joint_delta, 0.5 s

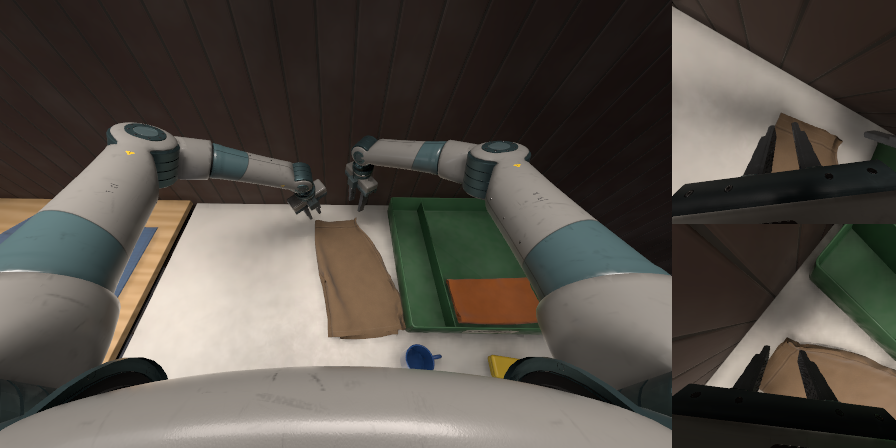R joints 76 15 -101 65 82 -67 -69, 717 -82 130, 6 4 -100, -85 -52 -7, 52. L joints 82 20 -118 86 -113 51 114, 679 87 113, 26 -7 -96, 55 -81 20, 30. Torso joints 879. Base. Head 0 54. Camera 130 0 813, 58 0 -82, 0 -100 0

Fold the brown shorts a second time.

R498504502503500503509500 L503502496498512489442522 B500500500
